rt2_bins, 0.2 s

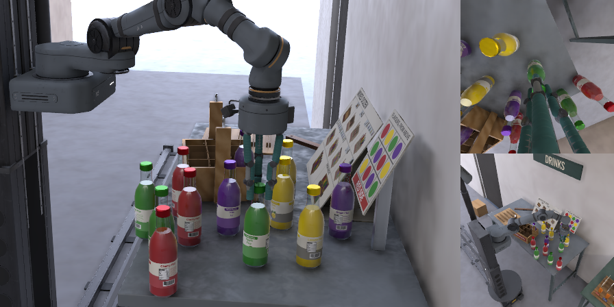R 603 -342 168, -1 0 -100, 20 -98 -1, 29. Base. Camera 660 -1590 660, -9 95 -31, 99 11 3

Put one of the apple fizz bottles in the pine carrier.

0 127 132 156 128 128 128 255 128 128 128
